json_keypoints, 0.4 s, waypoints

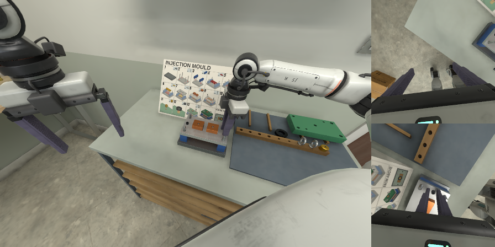R 405 -326 100, -1 1 -100, -91 40 1, 23. L 436 115 223, 0 0 -100, 0 -100 0, 128. Base. Camera 145 -32 488, 65 -28 -70, -39 -92 0
{"right": {"points": [406.3, -326.4, 219.7, 424.6, -334.2, 99.5, 385.6, -317.0, 100.0]}, "left": {"points": [435.7, 115.1, 343.4, 435.8, 41.1, 223.5, 435.5, 189.1, 223.4]}, "base": [0.0, 0.0, 0.000]}

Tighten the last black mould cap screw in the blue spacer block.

{"right": {"points": [406.3, -326.3, 219.2, 424.2, -316.0, 99.1, 386.2, -335.1, 99.3]}}
